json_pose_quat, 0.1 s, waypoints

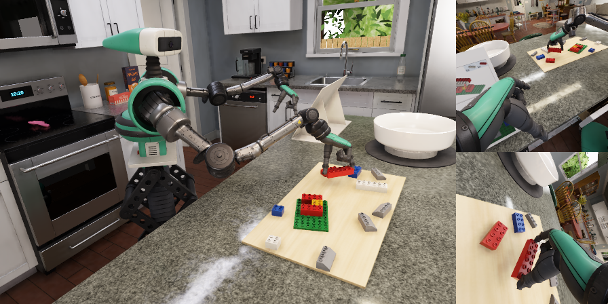R 622 -393 989, -1 -28 -96, 100 -1 0, 62, tips 15 -7 125, 16 97 125, 7 44 66, -9 40 59, -21 40 53. L 604 95 1082, -38 -31 -87, -62 79 -1, 72, tips 15 12 123, 16 -106 124, 6 -43 75, -10 -40 67, -21 -39 59. Base. Camera 90 -1308 1468, 15 92 -36, 98 -18 -7
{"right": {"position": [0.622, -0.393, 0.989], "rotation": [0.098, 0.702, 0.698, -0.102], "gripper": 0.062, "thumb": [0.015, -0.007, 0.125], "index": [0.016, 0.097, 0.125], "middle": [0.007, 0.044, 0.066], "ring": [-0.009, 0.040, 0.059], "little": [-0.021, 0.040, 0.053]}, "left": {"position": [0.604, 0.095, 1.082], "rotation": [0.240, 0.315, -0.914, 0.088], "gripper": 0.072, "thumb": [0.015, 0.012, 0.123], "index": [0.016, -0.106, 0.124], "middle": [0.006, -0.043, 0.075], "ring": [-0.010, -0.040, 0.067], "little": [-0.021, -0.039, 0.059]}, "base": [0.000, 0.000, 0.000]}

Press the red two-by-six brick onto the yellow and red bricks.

{"right": {"position": [0.599, -0.414, 1.001], "rotation": [0.103, 0.643, 0.753, -0.093], "gripper": 0.048, "thumb": [0.017, 0.044, 0.123], "index": [0.019, 0.045, 0.117], "middle": [0.007, 0.044, 0.064], "ring": [-0.010, 0.041, 0.058], "little": [-0.021, 0.040, 0.052]}, "left": {"position": [0.603, 0.095, 1.082], "gripper": 0.071, "ring": [-0.010, -0.040, 0.066], "little": [-0.022, -0.038, 0.060]}}
